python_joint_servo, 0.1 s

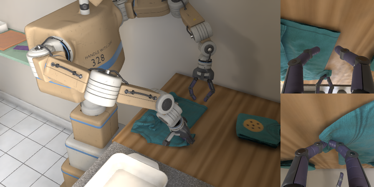R joints 98 20 -124 79 -29 13 1, 512 -98 917, 20 46 -87, -92 40 0, 0, tips 0 -7 146, 0 9 147. L joints 105 11 -121 69 -55 26 -21, 500 137 963, 5 -21 -98, 99 10 3, 32, tips 0 25 146, 0 -24 147. Torso joints 542. Base. Camera 679 -906 1720, -34 74 -58, 91 42 0
right.servo_j([1.704, 0.344, -2.165, 1.379, -0.505, 0.230, 0.014])
right.gripper.move(0.000)
right.move_thumb(0.000, -0.007, 0.146)
right.move_index(0.000, 0.009, 0.147)
left.servo_j([1.836, 0.197, -2.110, 1.199, -0.964, 0.460, -0.368])
left.gripper.move(0.032)
left.move_thumb(0.000, 0.025, 0.146)
left.move_index(0.000, -0.024, 0.147)
torso.move(0.542)
base.move(0.000, 0.000, 0.000)

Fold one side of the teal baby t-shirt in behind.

right.servo_j([1.726, 0.350, -2.166, 1.427, -0.517, 0.191, 0.015])
right.move_thumb(0.000, 0.027, 0.123)
right.move_index(0.000, -0.038, 0.109)
left.servo_j([1.837, 0.198, -2.109, 1.201, -0.964, 0.460, -0.367])
left.move_index(0.000, -0.025, 0.146)
